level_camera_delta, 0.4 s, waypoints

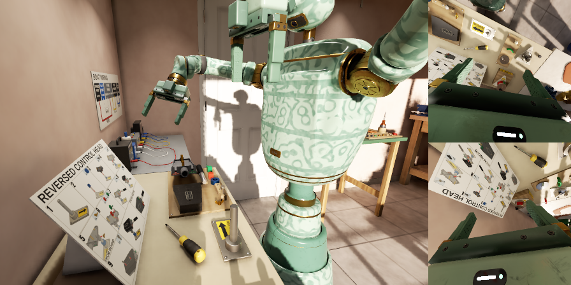R -176 108 690, -32 76 -56, 94 19 -27, 110. L 71 -11 408, 0 100 0, 39 0 -92, 110. Base. Camera 455, 0 28 96, 100 1 0

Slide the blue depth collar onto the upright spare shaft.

R571566587535550438500 L500500500 B500500500
